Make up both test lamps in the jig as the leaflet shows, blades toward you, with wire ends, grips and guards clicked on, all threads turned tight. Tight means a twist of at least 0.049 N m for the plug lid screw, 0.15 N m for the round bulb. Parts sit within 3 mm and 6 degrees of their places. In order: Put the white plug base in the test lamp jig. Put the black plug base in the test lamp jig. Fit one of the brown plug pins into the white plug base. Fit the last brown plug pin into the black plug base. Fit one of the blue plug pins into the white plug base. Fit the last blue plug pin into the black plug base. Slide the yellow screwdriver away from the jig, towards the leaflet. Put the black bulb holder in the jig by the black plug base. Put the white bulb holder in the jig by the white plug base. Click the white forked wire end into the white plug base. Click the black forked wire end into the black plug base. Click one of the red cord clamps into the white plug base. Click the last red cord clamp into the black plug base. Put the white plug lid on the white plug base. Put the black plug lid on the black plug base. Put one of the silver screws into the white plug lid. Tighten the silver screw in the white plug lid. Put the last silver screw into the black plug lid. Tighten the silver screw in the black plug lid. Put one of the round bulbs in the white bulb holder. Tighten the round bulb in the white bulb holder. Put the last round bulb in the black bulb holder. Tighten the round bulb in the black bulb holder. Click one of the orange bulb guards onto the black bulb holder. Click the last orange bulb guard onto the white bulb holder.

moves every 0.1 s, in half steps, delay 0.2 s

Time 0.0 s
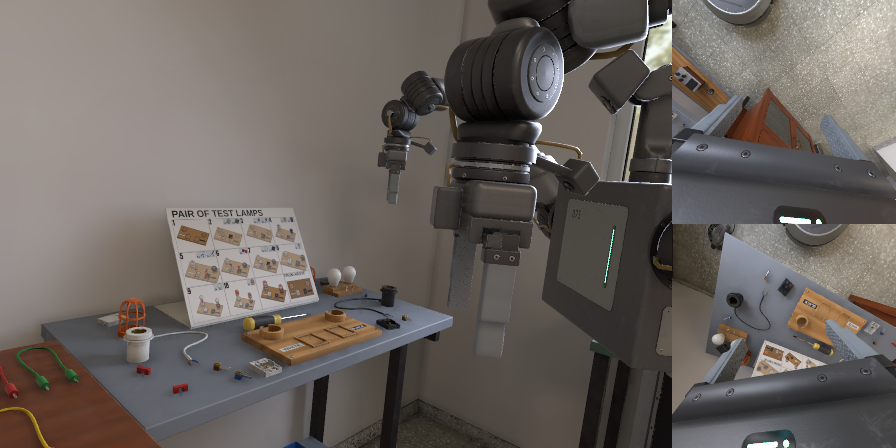C507 R538521544500600500493500400110e599448565 L536535349500600500493500400110e594453326

hold
R500494500 L500494500
R500482500e500482500 L500482500e500482500
R500464500e500464500 L500464500e500464500
R502450500e500452498 L502448500e502450500
R502446500e502450496 L502446500e502450502
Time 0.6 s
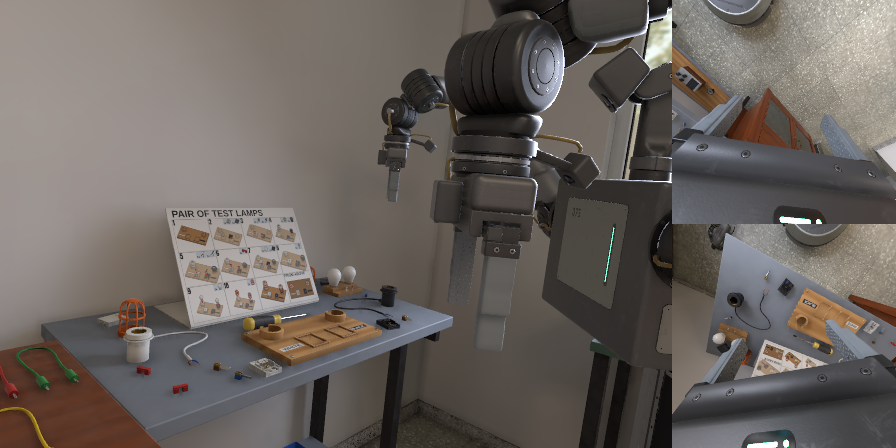C507 R538519544500600500492500400110e599447565 L536533349500600500493500400110e594452326

R500448500e500450496 L500448500e502452502
R500452500e500454498 L500454500e500454500
R500460500e500458502 L500460500e500458500
R500470500e497464508 L500470500e497464496
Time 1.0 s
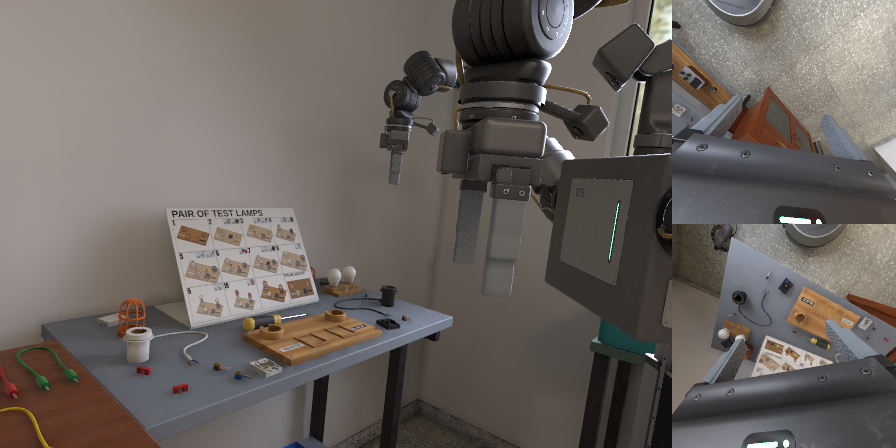C507 R539508544500600500493500400110e599437564 L536522349500600500493500400110e594442326

hold
hold
hold
hold
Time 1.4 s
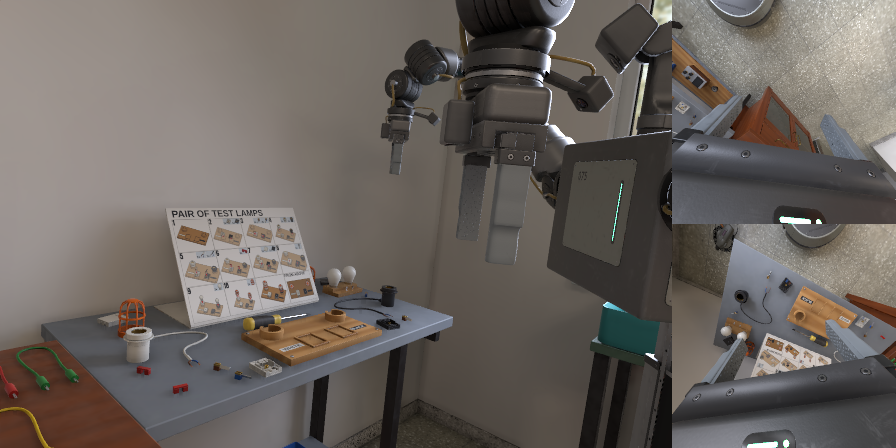C507 R539503544500600500493500400110e599430565 L536517349500600500493500400110e594435326

L500498500
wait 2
L502498496
L505498489
L511500479502502502500
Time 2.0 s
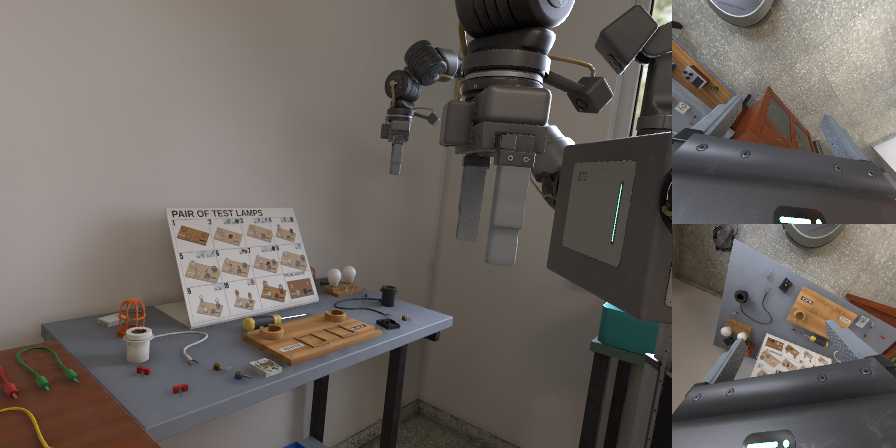C507 R539503544500600500493500400110e599430565 L536517349500600500493500400110e594435326

L514500471503504504500
L519500464503504504500e535506476
L521502460503504504500e539506475
L526506457503506504500e544512469
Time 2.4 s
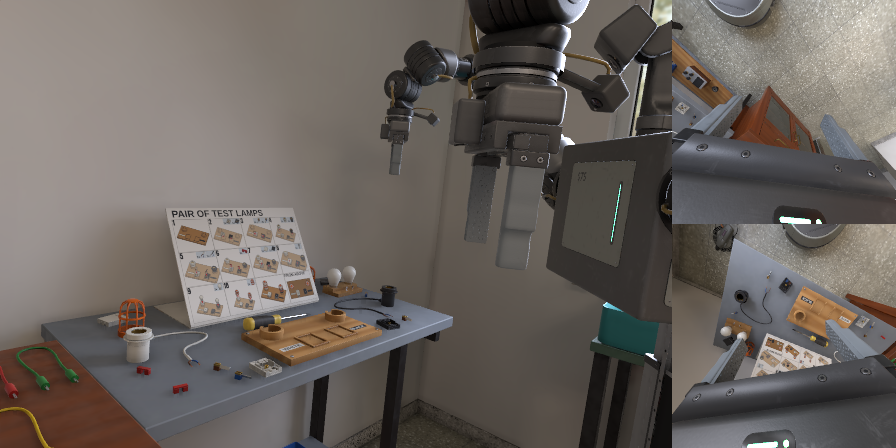C507 R538503545500600500493500400110e599430565 L538517345498600502491501400110e599436321

L530508455505508505500e549522462
L534514454507508505500e553528460
L536520454509510505500e556534459
L538528456509514507500e556540457
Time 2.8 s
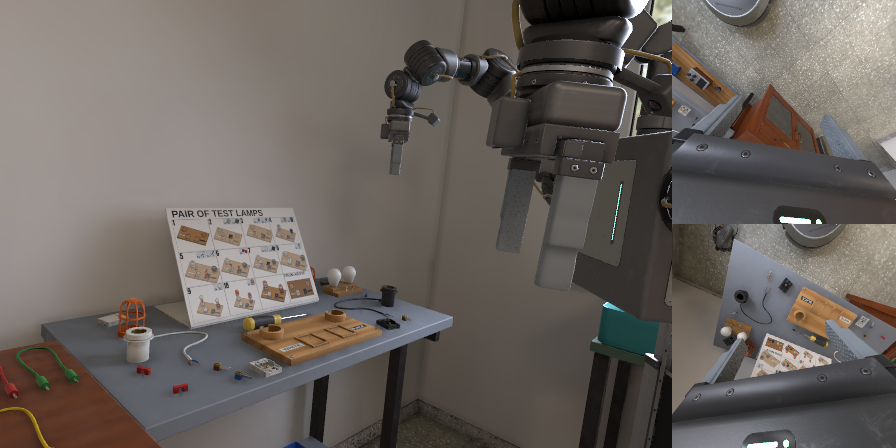C507 R538503545500600500493500400110e599430565 L542518337495600504487504401110e606439316

L539534463509518507500
L540542473511520507500
L538550483513524508500
L535558492515528508500
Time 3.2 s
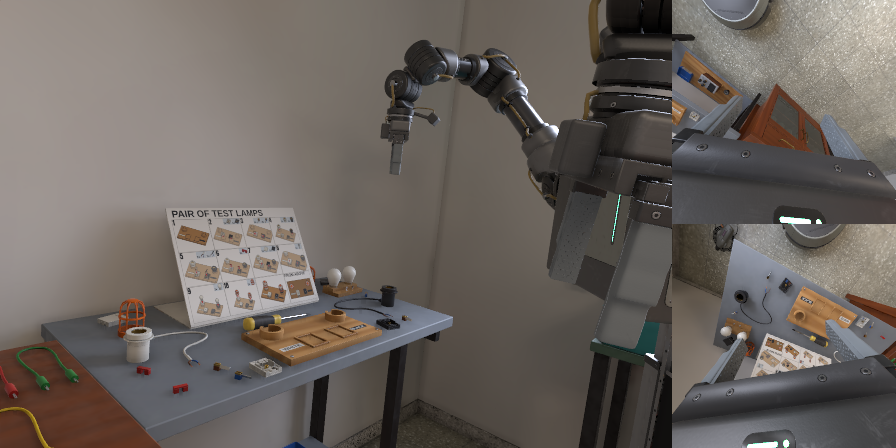C507 R539503544500600500493500400110e599430565 L550523329491599512478510403110e617447307

L530562504515532510500
L524564517517536510500
L518568532517540512500e514588467
L512568548516546514500e500598470
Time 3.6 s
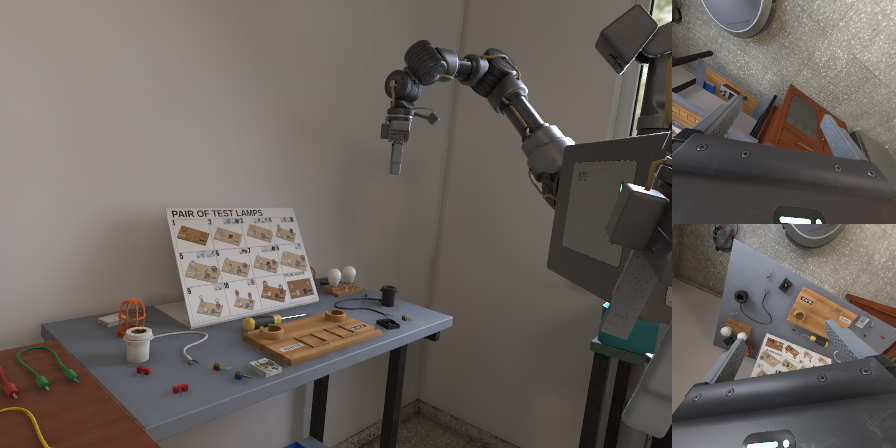C507 R539503544500600500493500400110e599430565 L557534327489596524459517410110e626462298

L504566561516550516500e485598476
L500560568514554518500e474590483
L494554580514558520500e459588489
L491546586511562522500e446580495
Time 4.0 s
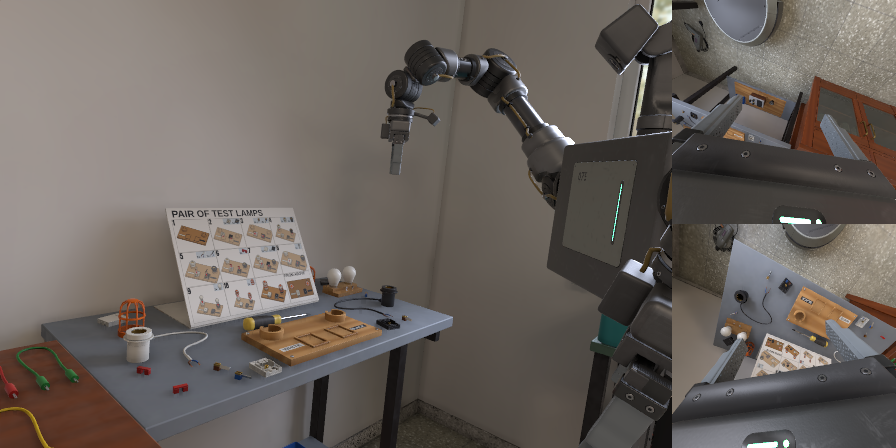C507 R539503544500600500493500400110e599430565 L560548335489592539432522430110e627481292

L491538592509566523500
L490532594507568525500
L491524592505568525500e422550512
L491518588503570527500e417528518
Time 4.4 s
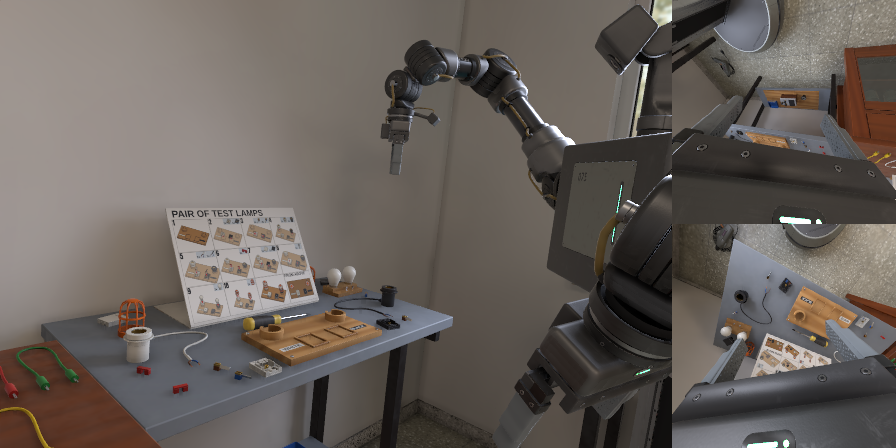C507 R539503544500600500493500400110e599430565 L558559355496586550404512473110e613500291

L492510584500572530500e412514523
L497506574496570530500e414500526
L500502564495570528500e414490530
L498498552491568527500e415478534
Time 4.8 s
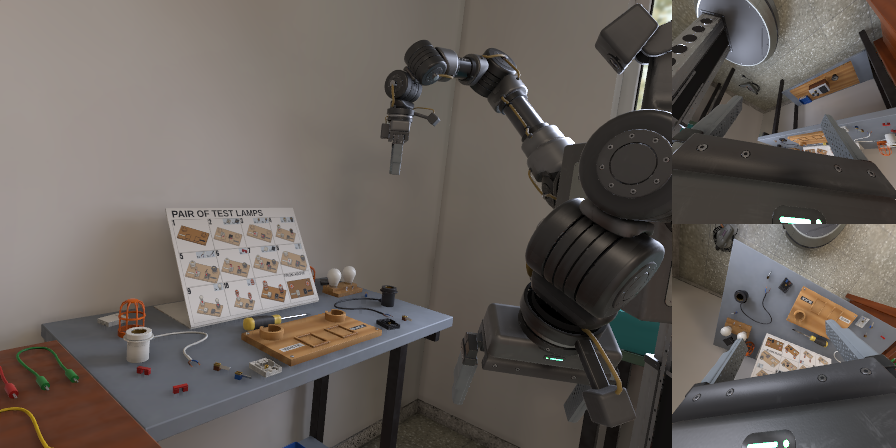C507 R538503544500600500493500400110e599430565 L556562370504586551401495516110e600504294

L499498542489566527500e423470537
L498496532487564527500e431460540
L499494522485560524500e439452539
L496492514483556522500e445444537
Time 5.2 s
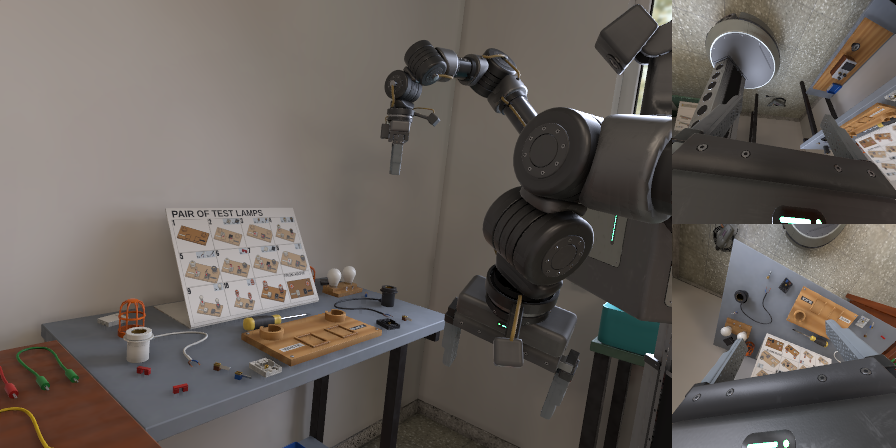C507 R538503544500600500493500400110e599430565 L556562381510590542423480560110e583501301

L497492506483554520500e455440539
L494490497482550518500e461440535
L495490491482546516500e469442536
L494488487482540514500e476446533
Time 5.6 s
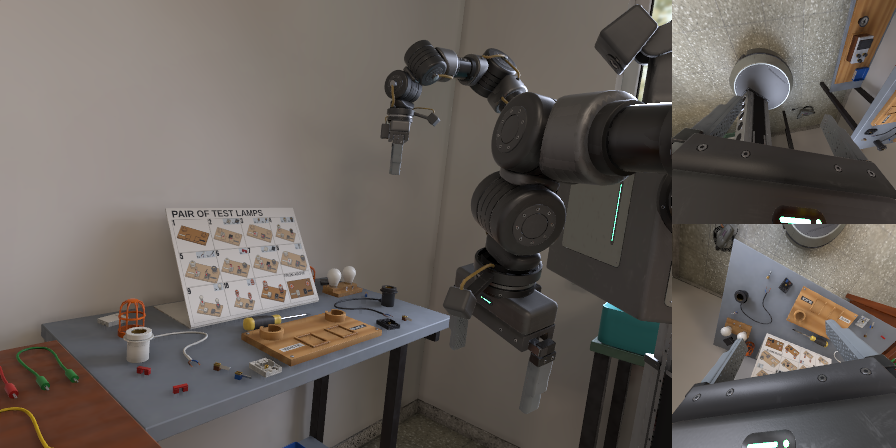C507 R538503545500600500493500400110e599430565 L555561384510596528457479588110e572490309

L492488485482534514500e480450534
L492486485482530512500e484452528
L494488483485526510500e491454527
L494488485487522506500e493462521
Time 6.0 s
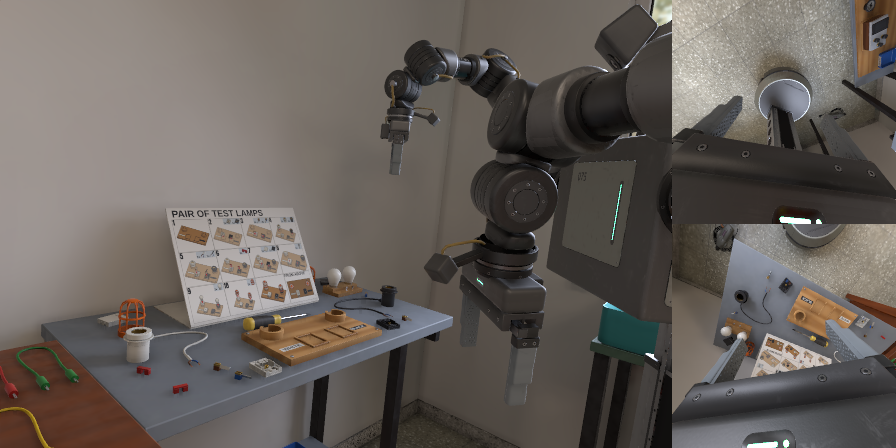C507 R538503545500600500493500400110e599430565 L554559382506599513486488598110e567479316

L494490485489518505500e496468518
L495492489491514505500e496476516
L497494492494508503500
L499496496496504501500
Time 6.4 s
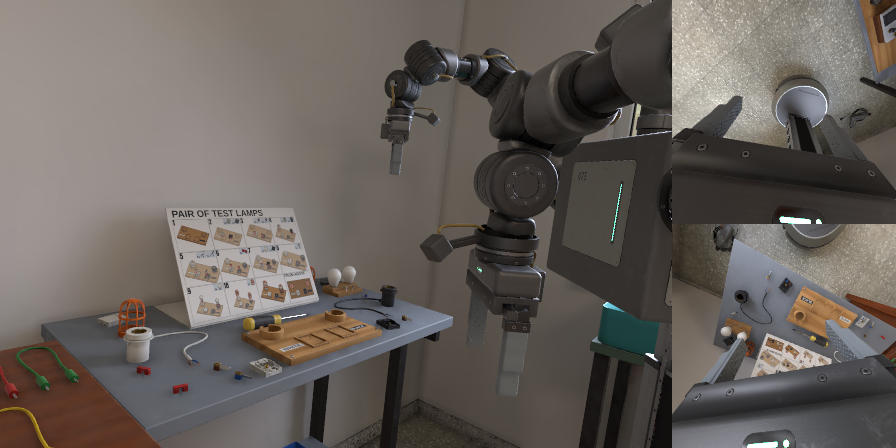C507 R539503545500600500493500400110e599430565 L553556379502600503503497600110e565471320

hold
hold
hold
R502498502
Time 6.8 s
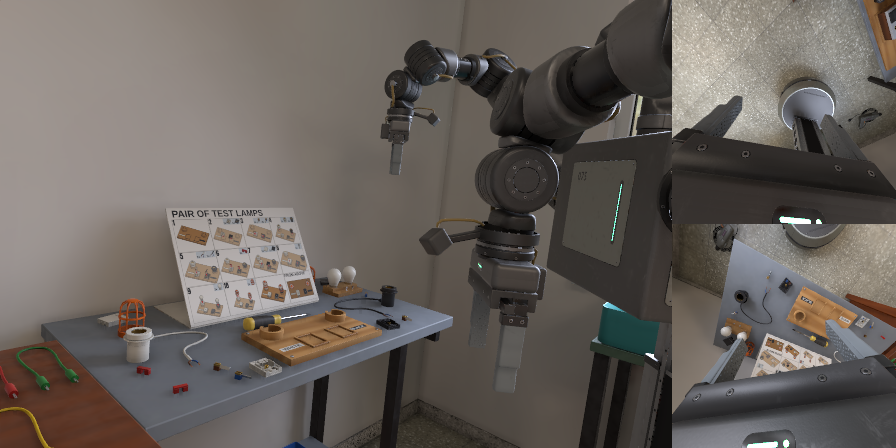C507 R539503544500600500493500400110e599430565 L552556378500600500507500600110e565469321

R503496508
R506494517500498502500
R509492527501498504500
R514490536501498506500e532496516
R519488545501498506500e542496517
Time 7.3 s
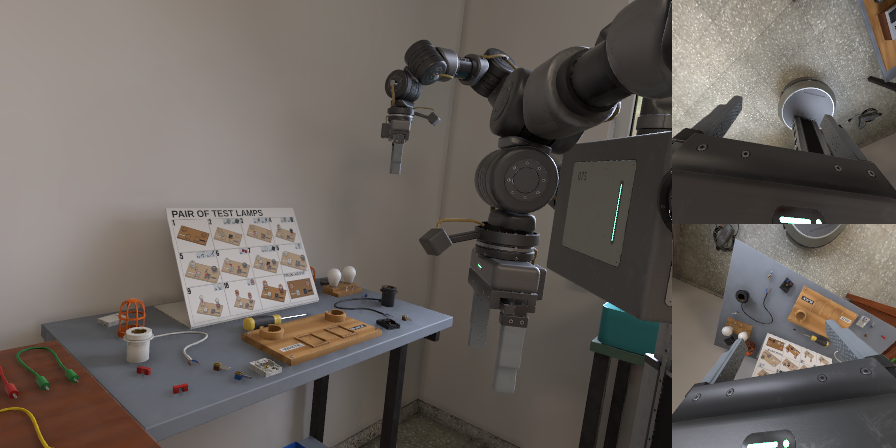C507 R539503546500600500493500400110e600430566 L552556378500600500507500600110e565469321

R524486549499496506500e548496522
R527486556499494508500e551500527
R533488561501494508500e559502529
R538492565501492508500e563506532
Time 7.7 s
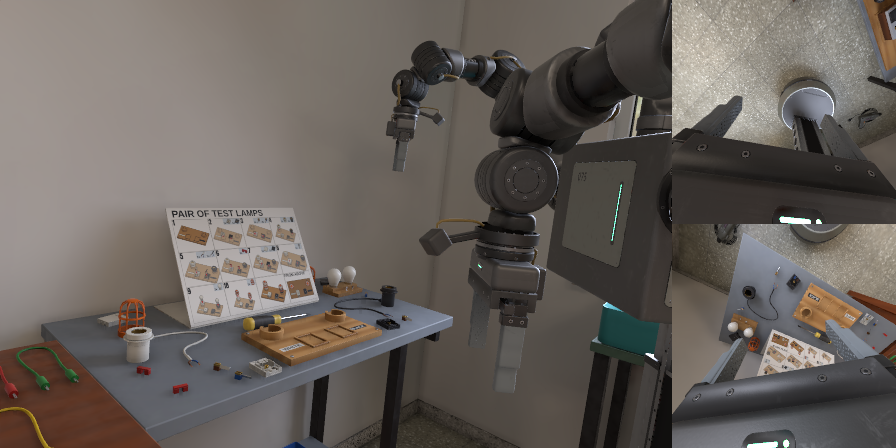C507 R542500554496600500495500400110e607430570 L552556378500600500507500600110e565469321

R542494568499492508500e566510532
R546500568497490510500e574516537
R550506567497488510500e576522538
R554512567497486510500e578528540
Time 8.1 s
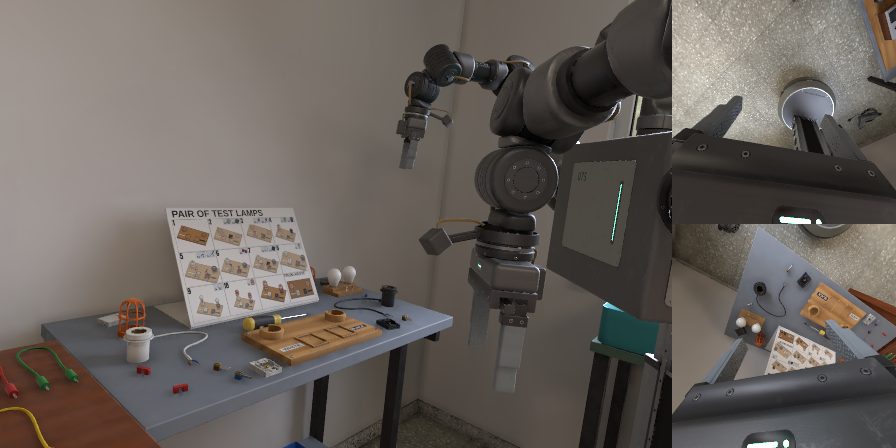C507 R551498569489599499501499400110e624432578 L552556378500600500507500600110e565469321

R555520563495484509500e577538542
R554530555495482511500e575546542
R551540547493478511500e573554541
R548548536492474513500e569562541
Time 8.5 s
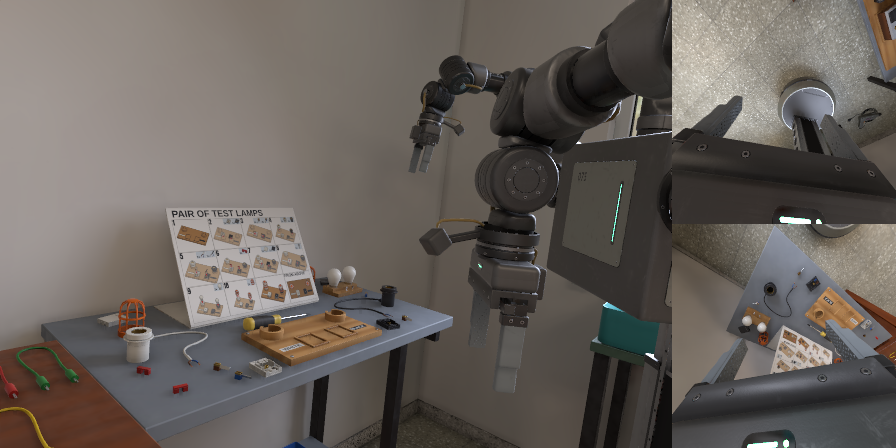C507 R560501580483598495510496401110e635437585 L552556378500600500507500600110e565469321

R543558528490470513500e563570542
R536566517490468515500e555578541
R528570503490464515500e543584540
R518572488492460517500e532590538
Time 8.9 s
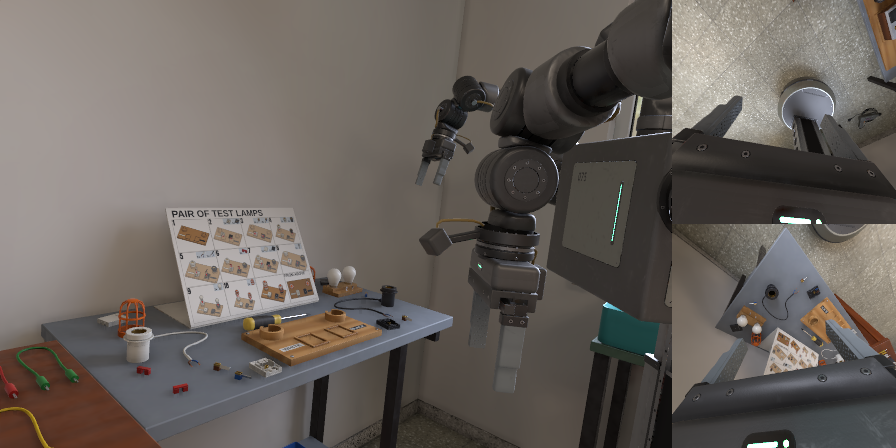C507 R570510588475596485528492404110e650450594 L552556378500600500507500600110e565469321

R507572475492456517500e518590534
R499574462492452519500e506594533
R490572450494448519500e492592531
R485566442495446522500e477588525
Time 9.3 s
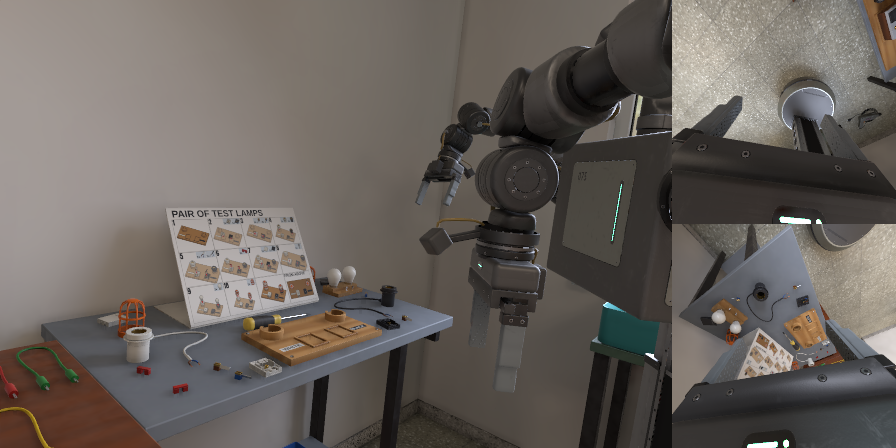C507 R574525587470591471554491416110e657467601 L552556378500600500507500600110e565469321

R482560433497444522500e469584522
R481554427500442520500e457578521
R480546421501440520500e445568517
R479538423503440521500e438552510
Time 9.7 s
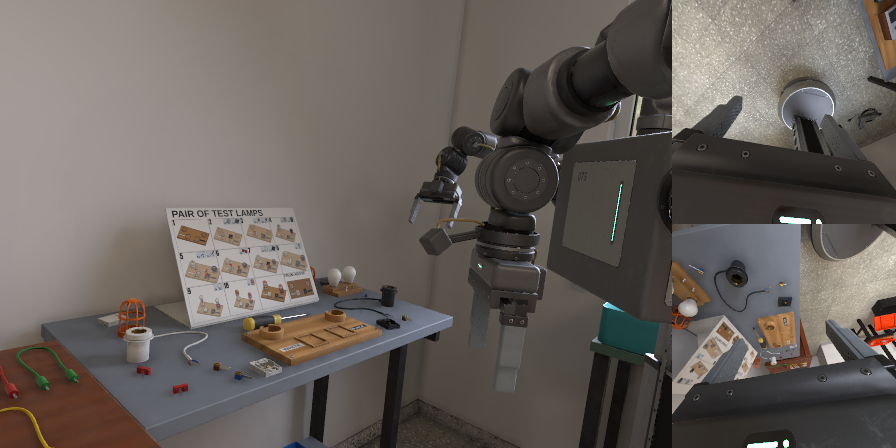C507 R571538576471585456582498442110e654485607 L552556378500600500507500600110e565469321

R482532421505438521500e433540508
R485526426507438521500e427532503
R487520430511436522500e426524499
R488514434513436522500e422510496 Le500498500
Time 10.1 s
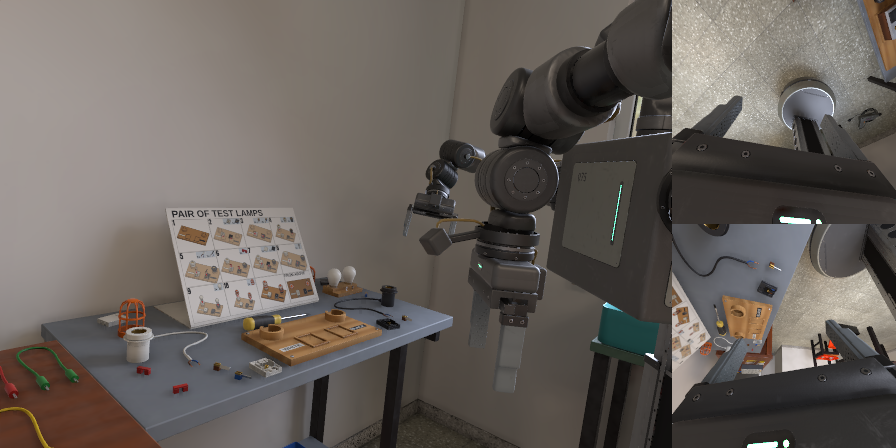C507 R567547560480583447598512481110e642497609 L552556378500600500507500600110e565469321

R491508444516438520500e424496495
R494504451518438520500e427484491
R495502457520438521500e429474487
R496500469520444519500e437466484
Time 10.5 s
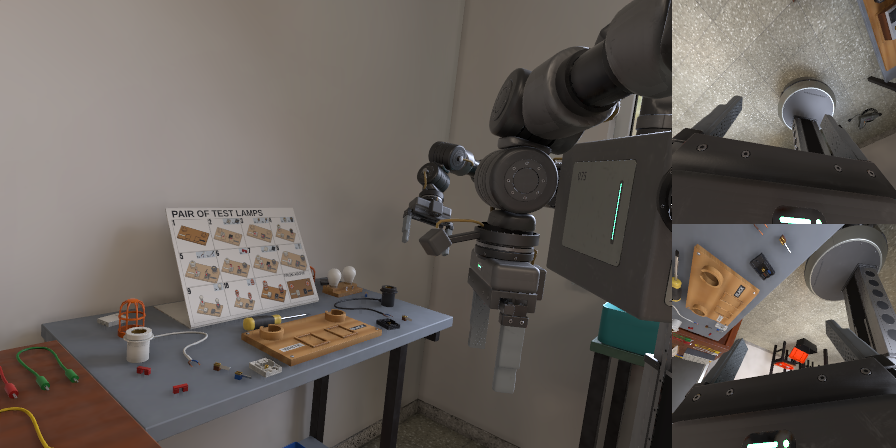C507 R565550547491585448593526525110e627500609 L552556378500600500507500600110e565469321

R499498478522446517500e442458483
R500494486522448515500e446454481
R501494494523452513500e454452480
R500490502523456511500e460452481
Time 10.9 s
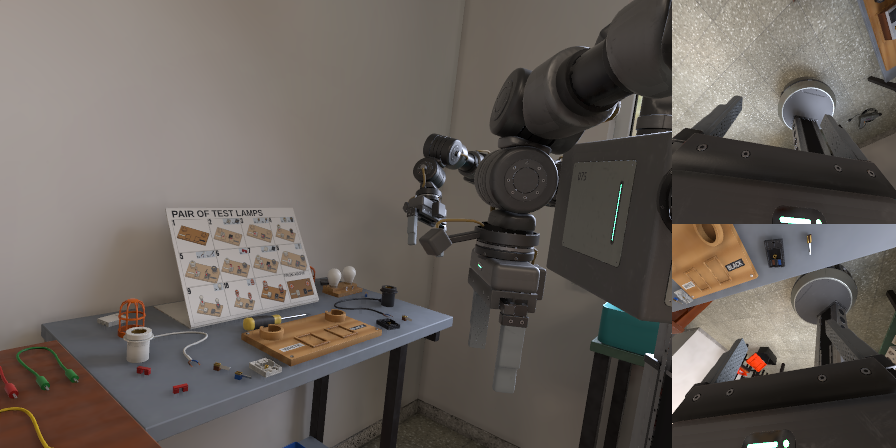C507 R564550540498591458571530564110e614493606 L552556378500600500507500600110e565469321

R501490508523458511500e467450478
R503488510523462509500e472446478
R502488514521466507500e480450481
R502486516519470506500e484454480
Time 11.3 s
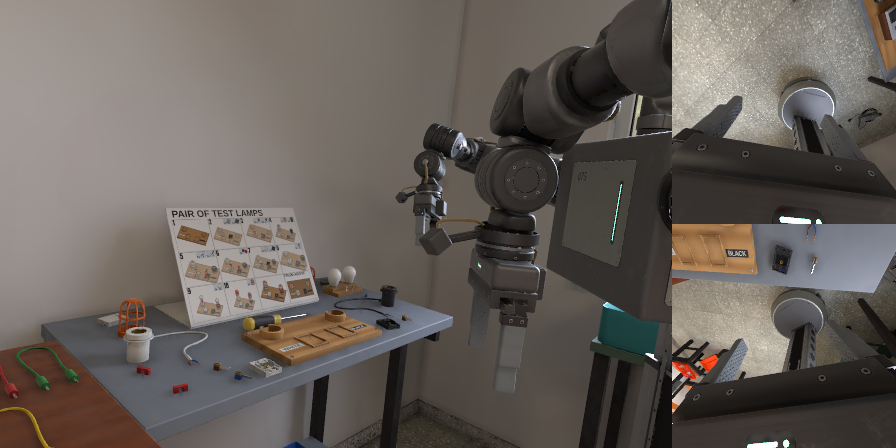C507 R564549540502596473544523587110e605483602 L552556378500600500507500600110e565469321

R502488518519474506500e488458482
R502488518518476504500e490460483
R502488516516480502500e492466485
R500488514512484501500e496472487
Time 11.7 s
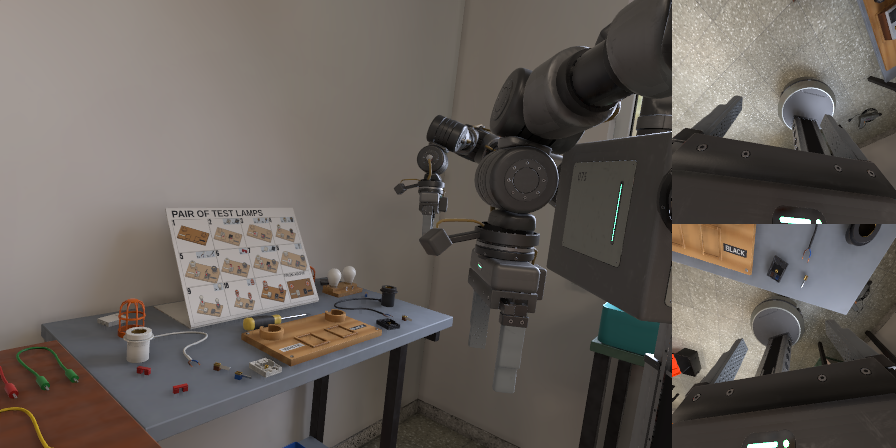C507 R564546544501599490520510597110e602472598 L552556378500600500507500600110e565469321

R501490512510488501500e497474490
R501492510508490501500e499480492
R501494508506494501500e499488494
R501496504504496500500e500494498
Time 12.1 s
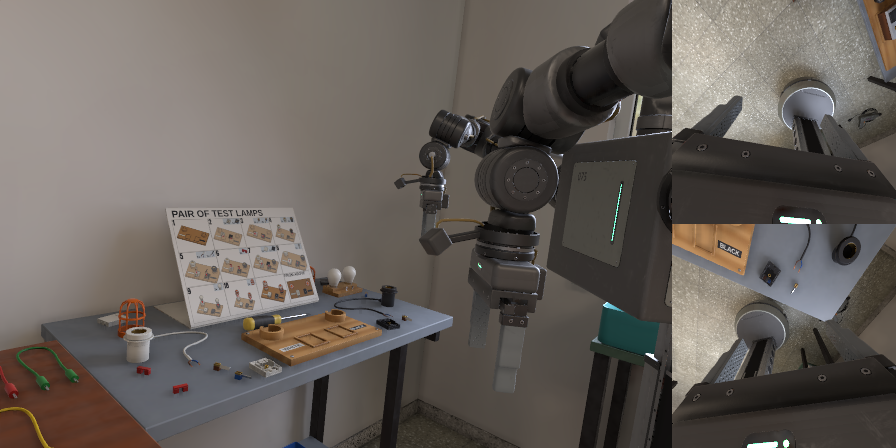C507 R564544546501600497510503599110e601468596 L552556378500600500507500600110e565469321

R500498502e498496498
hold
hold
hold
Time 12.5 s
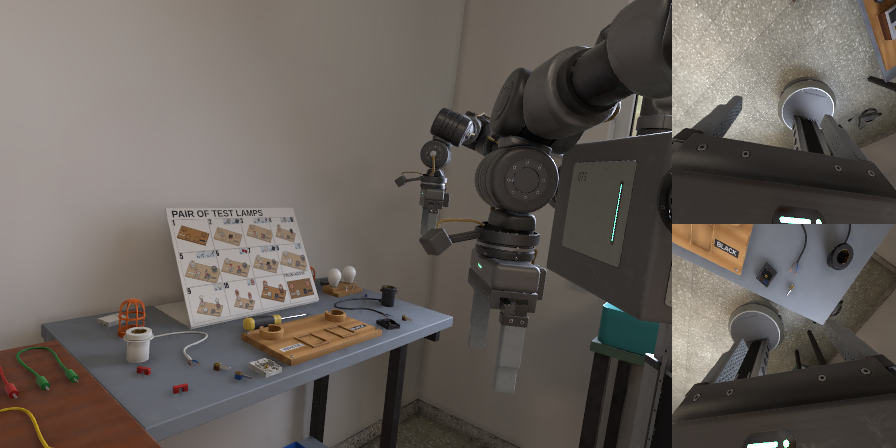C507 R565543548500600500507500600110e601466595 L552556378500600500507500600110e565469321

B501500501
B508500505
B520500512
L496502500 B533501520
B544501527
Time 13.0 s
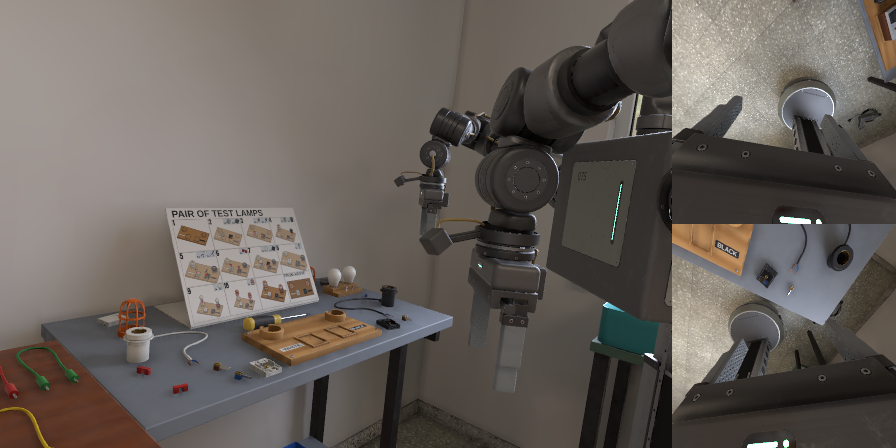C507 R564543547500600500507500600110e599466595 L552555378500600500507500600110e564469321

L492504497 B553501532
R494502497 B560502535
B565502539
B567502540
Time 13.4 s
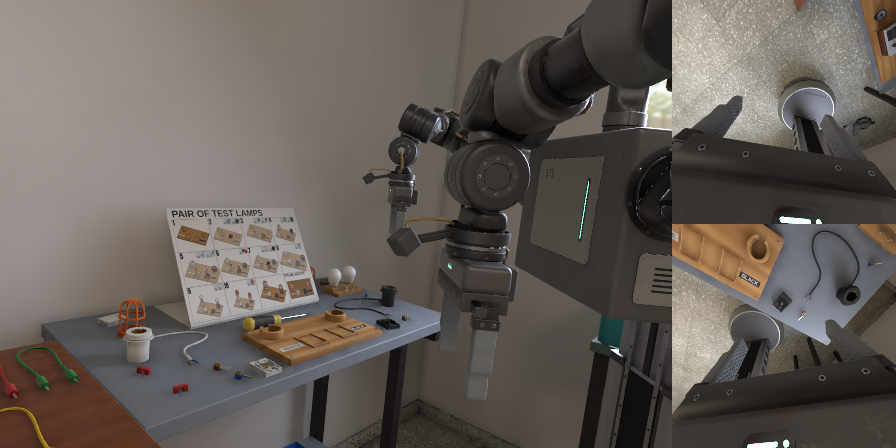C507 R539543541500600500500500600110e572466592 L540556371500600500499500600110e557469316

R496500498 B564502538
B561502538
B555502533
B546501527
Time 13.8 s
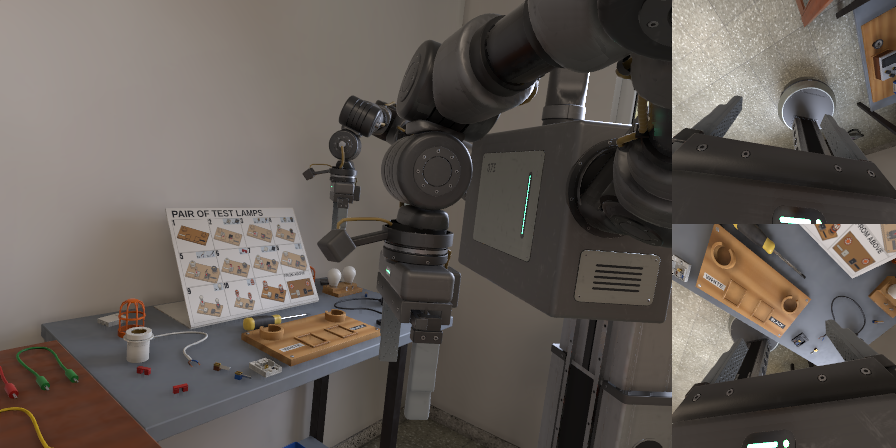C507 R501543528501600500488500599110e528466582 L522556359500600500488500599110e545469306

B535501521
B523501514
R507498505 L506498503 B511500506
L506498503 B503500496
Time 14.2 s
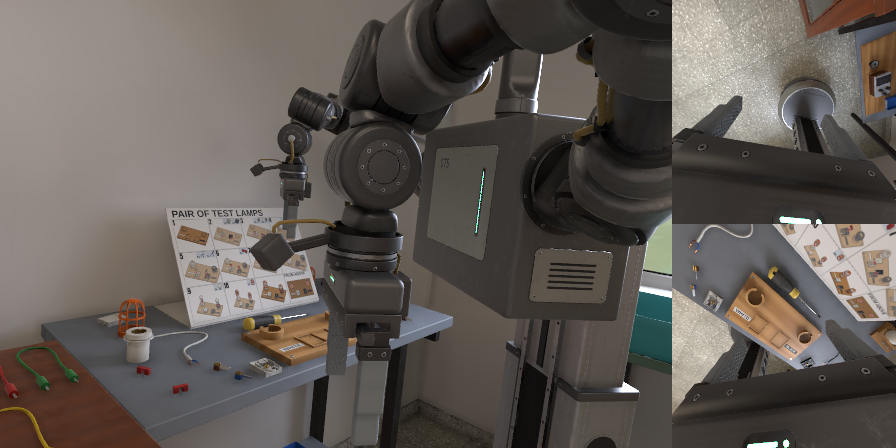C507 R474543516501600500480500598110e497466572 L509556349500600500480500598110e538469299

B499500487
B499500476
L498500502 B500500466
R498502502 L496500501 B500500456
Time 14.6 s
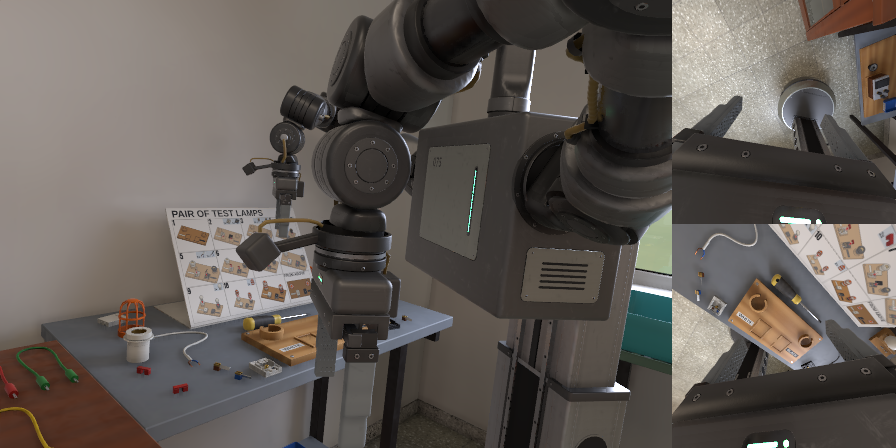C507 R474543517500600500481500598110e498466573 L506556350500600500481500598110e532469299

B500500447
B500500440
R504498502 L502498502 B500500433
B499500427
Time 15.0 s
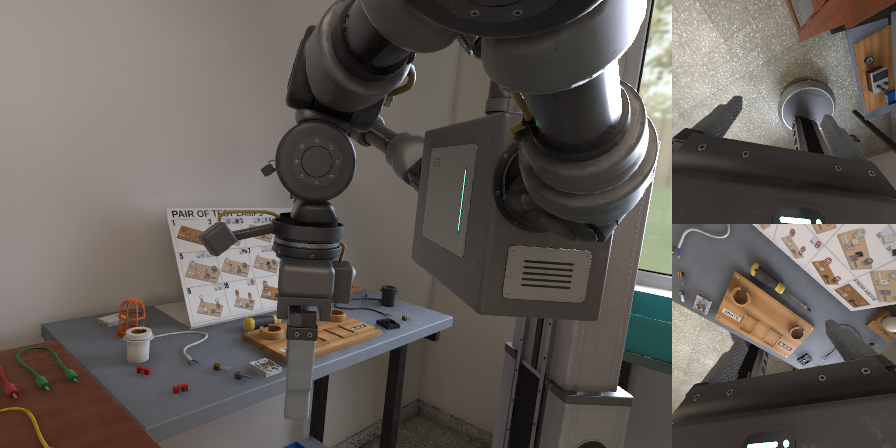C507 R482543529500600500492500600110e511466581 L495556359500600500492500600110e517469305

B500500422
R502500500 L500500502 B500500419
L500500502500502500500 B500500417
B500500418
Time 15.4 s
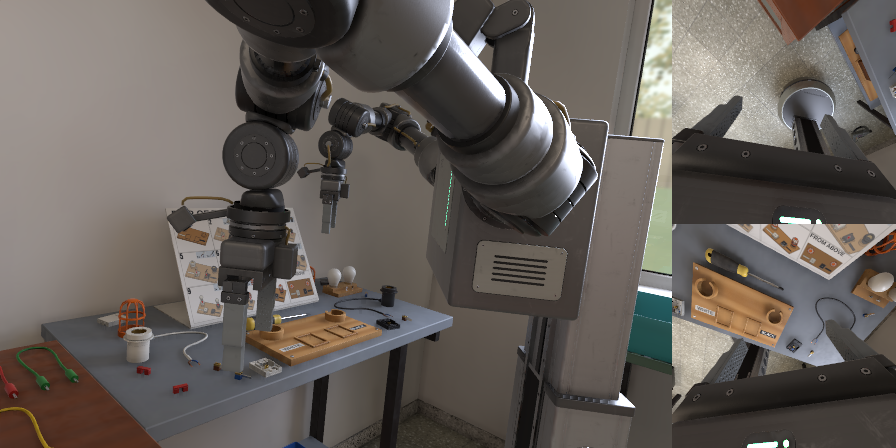C507 R503543548500600500513500599110e542466593 L480556379500600500513500599110e490469322

B500500417
B500500419
B500500423
B500500429
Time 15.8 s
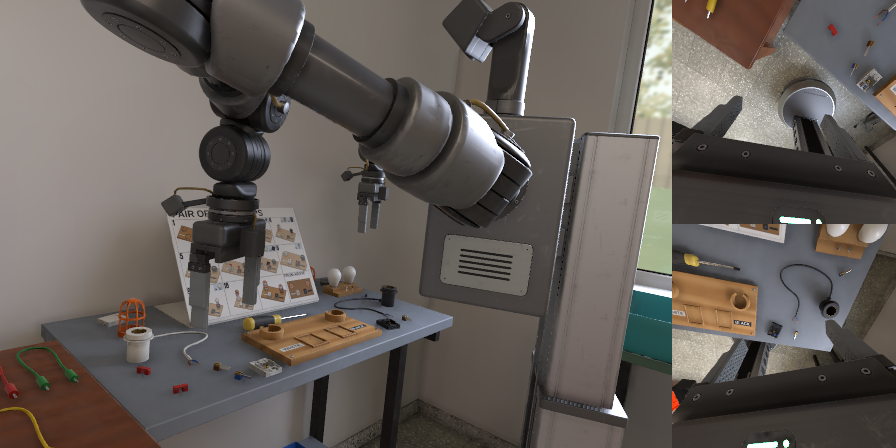C507 R530543564500600500536500593110e579466599 L467556406500600500537500593110e463469348

B500500435
B500500441
R498500498 L500500498 B500500450
B500500459
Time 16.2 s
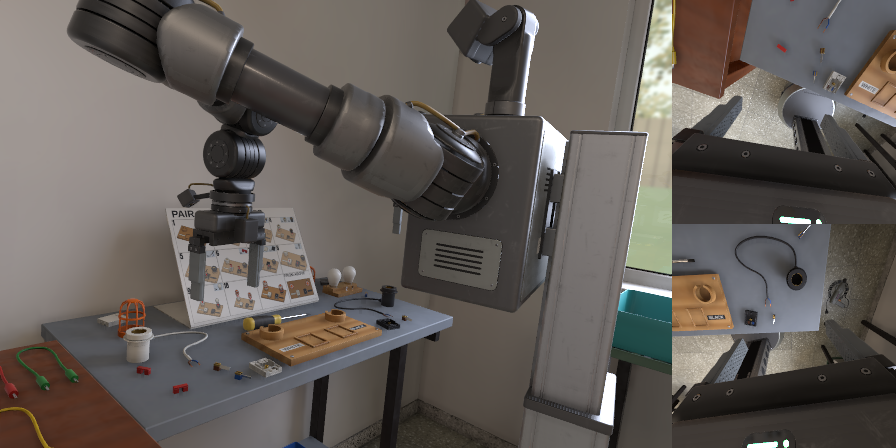C507 R560543573500600500557500582110e619466594 L462556434500600500558500582110e443469381

L500500496 B500500468
R498498500 B500500478
R498498500 L498500498500498500500 B500500489
L498500498
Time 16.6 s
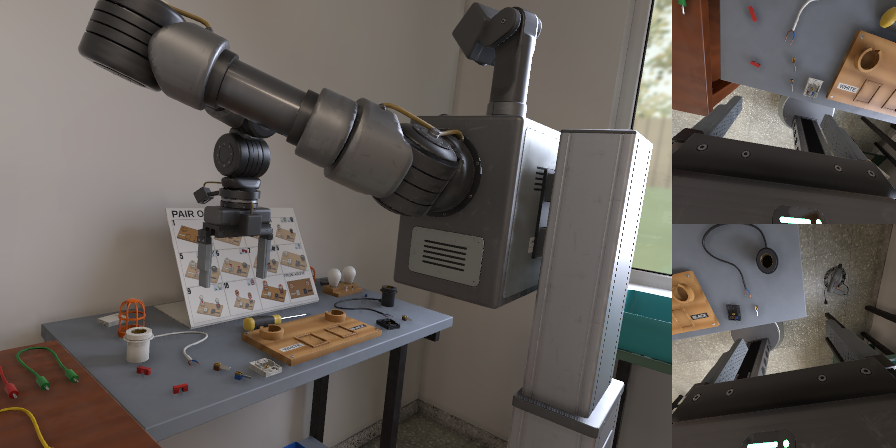C507 R573543574500600500566500575110e631466591 L462556446500600500566500575110e438469393

hold
R498500500 L500500498
hold
R500500500
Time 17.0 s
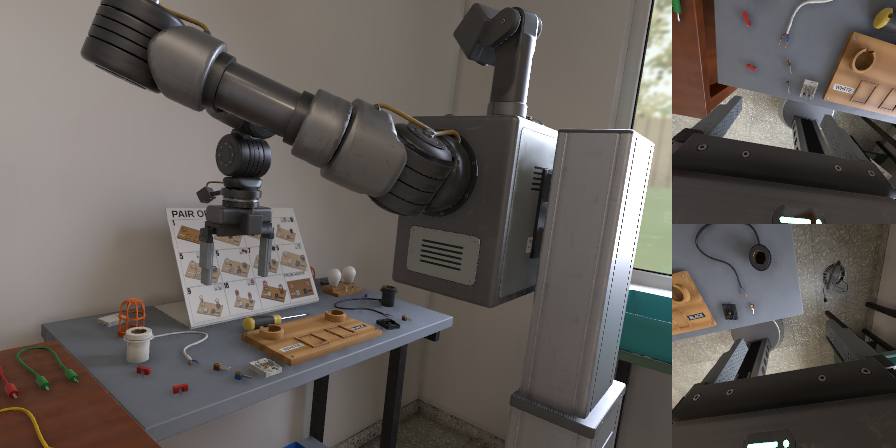C507 R576543574500600500567500574110e634466590 L461556448500600500567500574110e437469396

hold
hold
L509522509500500500460e499496524
L520548519500500500460e494502548
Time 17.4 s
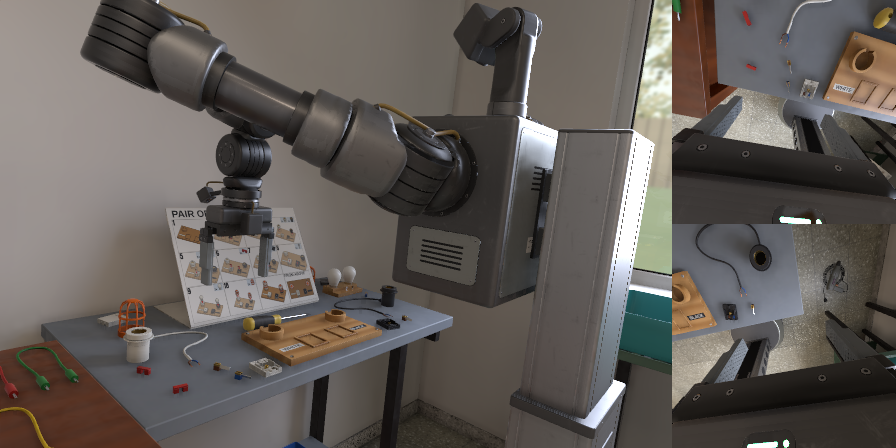C507 R576543574500600500567500574110e634466590 L462556448500600500567500574110e437469396

L533574528500500500460e487526575
L538588535500500500460e483550589
L542596537500500500473e484566597
L540596535e489582591
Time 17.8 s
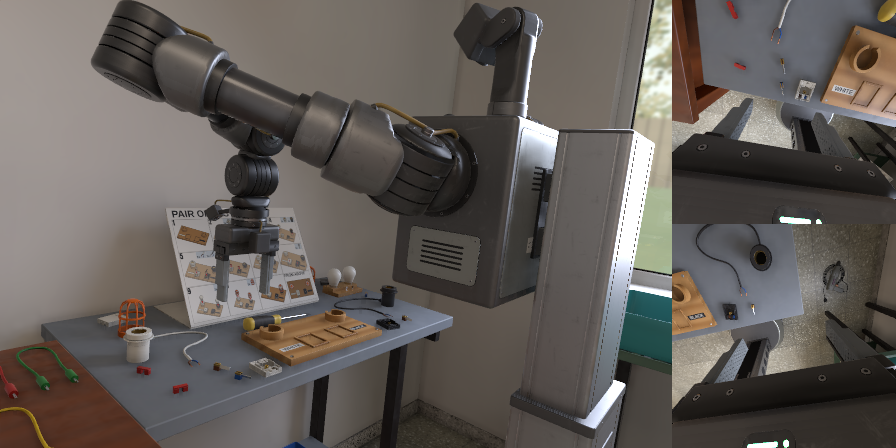C507 R576543574500600500567500574110e633466590 L466566452500600500567500574076e436471404

L536588531
L529578526
L520562517
L511548509
